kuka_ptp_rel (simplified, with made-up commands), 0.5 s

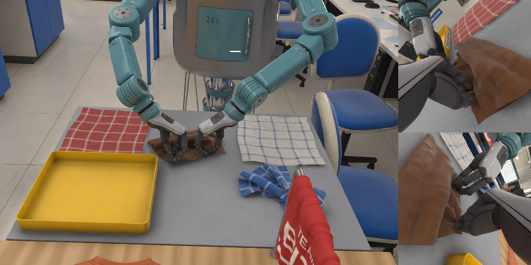R joints 78 17 -94 42 129 -48 -96, 617 -90 25, 25 8 -96, -7 100 7, 0, tips 11 43 124, 20 43 123, 4 51 126. L joints 86 15 -113 67 109 -26 -28, 552 6 16, 1 -2 -100, -39 92 -2, 14, tips 15 -31 125, 22 -59 126, 4 -61 126. Torso joints 309. Base. Camera 1446 62 685, -82 -8 -56, -13 99 5

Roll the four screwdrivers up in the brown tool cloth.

R: PTP_REL {A1 -0.02, A2 -0.04, A3 0.02, A4 -0.10, A5 0.02, A6 -0.04, A7 -0.06}
L: PTP_REL {A1 -0.44, A2 -1.24, A3 0.50, A4 -1.55, A5 0.12, A6 -0.46, A7 -0.22}
L: GRIP(0.0)
L: SET_thumb({thumb_x -0.1, thumb_y -7.4, thumb_z -0.4})
L: SET_index({index_x -0.9, index_y 9.0, index_z -1.2})
L: SET_middle({middle_x 0.0, middle_y 8.1, middle_z -0.5})
